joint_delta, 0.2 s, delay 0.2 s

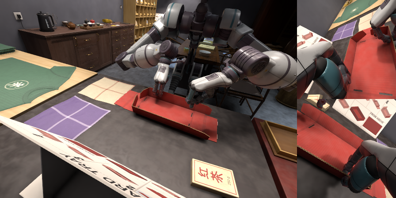R joints 69 35 -50 130 24 -103 61, 617 -73 861, -1 0 -100, 100 -3 -1, 0, tips 21 44 152, 30 62 153, 5 62 153. L joints 91 47 -56 103 83 -65 -15, 749 118 936, 3 -6 -100, -47 88 -7, 0, tips 32 -55 103, 25 -64 155, 8 -54 96. Torso joints 397. Base. Camera 1273 85 1271, -78 -27 -56, -38 92 10

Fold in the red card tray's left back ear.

R498501498497498503500500t501518494i499491496m501492496 L506496503437510516471500t499500497i501504499m500500497
